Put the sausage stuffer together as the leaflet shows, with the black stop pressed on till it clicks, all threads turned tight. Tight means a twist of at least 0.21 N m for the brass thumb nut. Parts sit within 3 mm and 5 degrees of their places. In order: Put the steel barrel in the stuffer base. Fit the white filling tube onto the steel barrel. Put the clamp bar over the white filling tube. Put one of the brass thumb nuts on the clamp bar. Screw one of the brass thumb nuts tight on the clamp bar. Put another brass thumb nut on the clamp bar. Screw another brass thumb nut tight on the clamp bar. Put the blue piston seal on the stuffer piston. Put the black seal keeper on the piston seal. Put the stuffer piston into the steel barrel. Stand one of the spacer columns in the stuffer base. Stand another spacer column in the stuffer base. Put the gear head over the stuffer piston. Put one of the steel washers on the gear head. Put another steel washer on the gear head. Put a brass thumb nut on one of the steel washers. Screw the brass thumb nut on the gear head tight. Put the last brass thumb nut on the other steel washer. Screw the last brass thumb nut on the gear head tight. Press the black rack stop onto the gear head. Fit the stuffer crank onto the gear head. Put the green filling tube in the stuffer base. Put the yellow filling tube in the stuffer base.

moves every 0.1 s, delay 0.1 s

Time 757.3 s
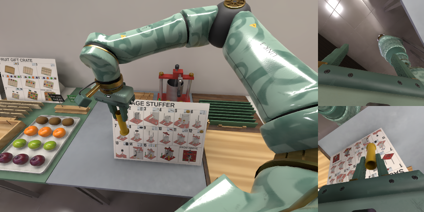C544 R469578325498600499406498534025e543513331 L371574230501600500587500549110e377543161

R541467536500500498500
R543472538
R546479539
R548486540500500499500
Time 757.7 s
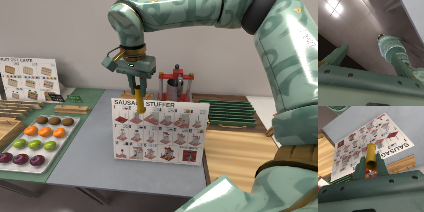C544 R486565340498600499406499534025e560508329 L371574230501600500587500549110e377543161

R548495540
R549503541
R548512540500500499500
R547519539
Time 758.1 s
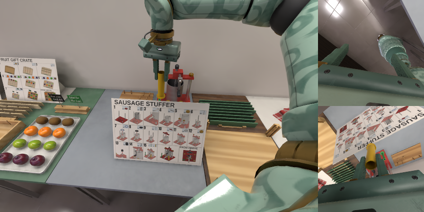C544 R508565358498600499406499534025e574511327 L371574230500600500587500549110e377543161

R545527537500500499500
R543533534
R539539532500499499500
R536542530
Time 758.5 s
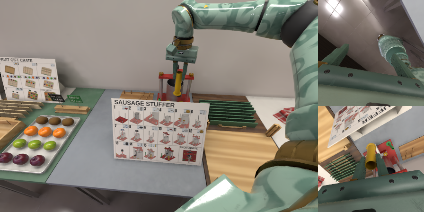C544 R524576371499600498406499533025e581518327 L371574230500600500587500549110e377543161

R533546527
R531549525
R529552524
R527553522
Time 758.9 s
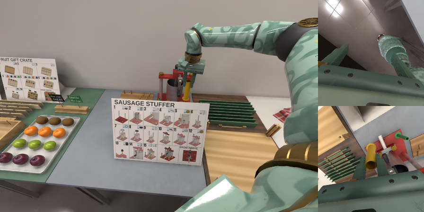C544 R537595383499600498406500533025e582528329 L371574230500600500587500549110e377543161

R523550519
R519543515
R512531510
R507520506
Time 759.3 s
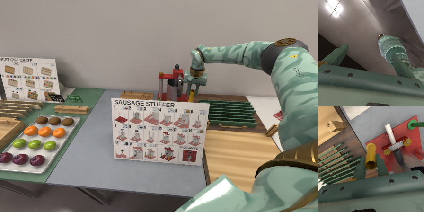C544 R546615390499600499406500533025e579538331 L371574230500600500587500549110e377543161

R504509503
R502503501
hold
hold
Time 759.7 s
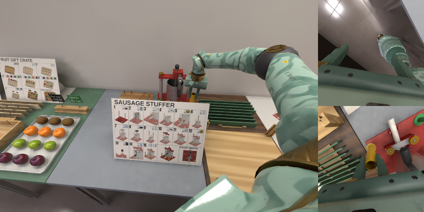C544 R547618392499600499406499533025e578539332 L371574230500600500587500549110e377543161

R499504500
R498508501
R498510502
R498509501501499501500
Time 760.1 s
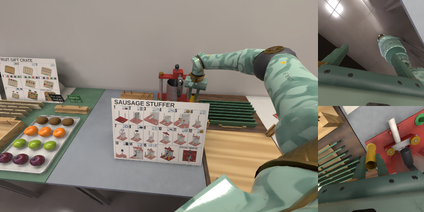C544 R547621392499600499406499533025e577541332 L371574230500600500587500549110e377542161

R499506500
hold
hold
hold
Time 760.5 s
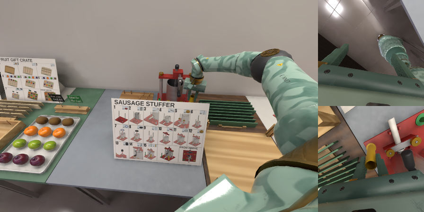C544 R547623392498600500405498533025e577542332 L371574230500600500587500549110e377542161

R500500500
R500502500
R500504500
R500505500
R500505500
R500505500
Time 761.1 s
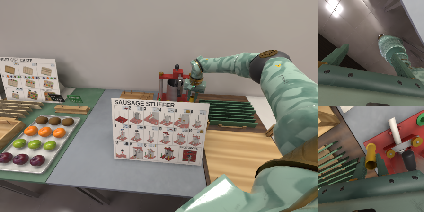C544 R546625393498600500405498533025e576543332 L371574230500600500587500549110e377542161

R500504499
R500505499
R501505499
R500505500
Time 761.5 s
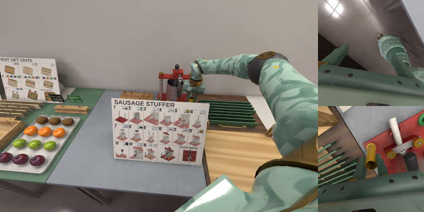C544 R546627393499600501405499533025e576544333 L371574230500600500587500549110e377543161

R500504500
R500505499
R500505499
R500505499
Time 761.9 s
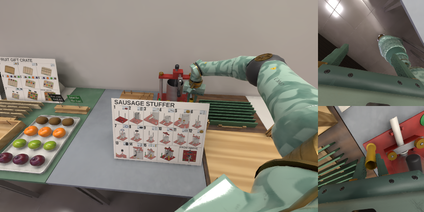C544 R546629393499600501406498533025e575546333 L371574230500600500587500549110e377542161

R500504500
R500504500499501500500
R500503500
R500500500500500500500
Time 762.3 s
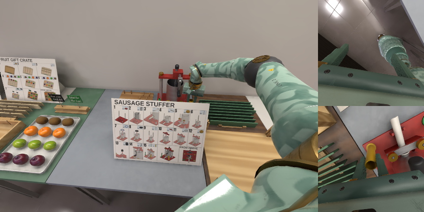C544 R546631393499600500406499533025e574547333 L371574230500600500587500549110e377543161

hold
hold
hold
hold
hold
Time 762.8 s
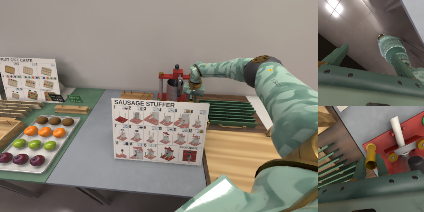C544 R546631393499600500406499533025e574546333 L371574230500600500587500549110e377543161

R500500499500500500515
hold
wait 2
R501499500
R501493500
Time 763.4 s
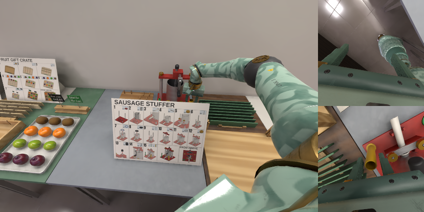C544 R546631393499600500406499533040e574546333 L371574230500600500587500549110e377542161

R500486500
R500474500
R500464499500500500530
R504453493502497499500
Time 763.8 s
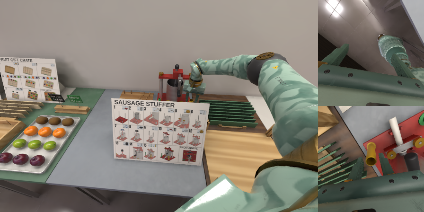C544 R546623393498600500406498533040e578541332 L371574230500600500587500549110e377542161

R507447485505493498500
R510443480506491498500
R510441478506490498500
R510440477506490498500
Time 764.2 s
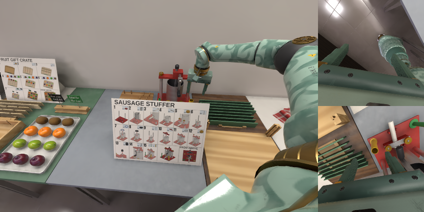C544 R549601386500600508403498523070e592530324 L371574230500600500587500549110e377542161

R509440477506490498500
R509444479505491499500
R508450481505492499500
R506462486503494499500
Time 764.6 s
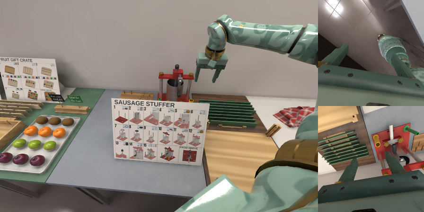C544 R553577377500598517400498509070e604526315 L371574230500600500587500549110e377543161

R504476491502496499500
R502488496
hold
hold
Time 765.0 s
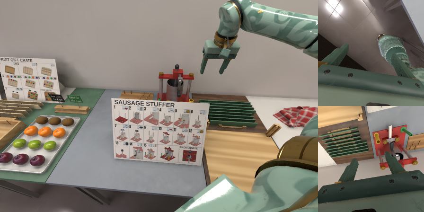C544 R555568373500598521400499504070e606526313 L371574230500600500587500549110e377542161

hold
hold
hold
hold
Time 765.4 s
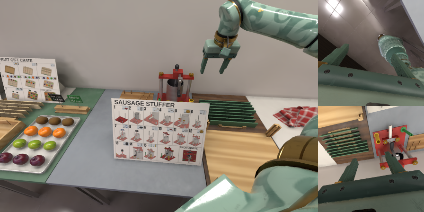C544 R555568373500598520400499504070e605525313 L371574230500600500587500549110e377542161

hold
hold
hold
hold
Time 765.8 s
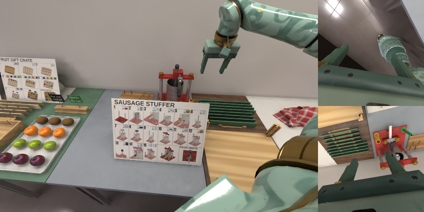C544 R555568373500598520400499504070e605525313 L371574230500600500587500549110e377542161

done
